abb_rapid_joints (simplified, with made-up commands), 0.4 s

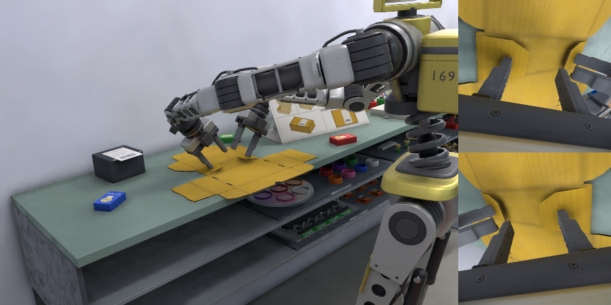R joints 47 14 -46 73 62 -72 50, 540 -6 41, 15 55 -82, -21 -79 -57, 60. L joints 75 16 -95 36 125 -73 -6, 567 91 42, -15 -55 -82, -22 -79 57, 59. Torso joints 466. Base. Camera -286 1100 487, 59 -74 -31, -80 -60 -7
T_ROB_R: MoveAbsJ [46.6,14.5,-46.0,72.8,62.4,-72.1,50.3], v10, fine, tool0;
T_ROB_R: g_MoveTo 59.5;
T_ROB_L: MoveAbsJ [75.5,15.8,-94.8,35.6,125.4,-73.4,-5.5], v10, fine, tool0;
T_ROB_L: g_MoveTo 59.4;
Set_torso [465.6];
Set_base [0.0,0.0,0.0];

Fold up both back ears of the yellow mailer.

T_ROB_R: MoveAbsJ [50.3,16.1,-47.2,76.6,61.8,-79.0,55.3], v80, fine, tool0;
T_ROB_R: g_MoveTo 59.9;
T_ROB_L: MoveAbsJ [80.1,18.8,-96.7,42.1,121.8,-74.0,0.4], v80, fine, tool0;
T_ROB_L: g_MoveTo 59.7;
Set_base [-0.1,0.0,0.0];
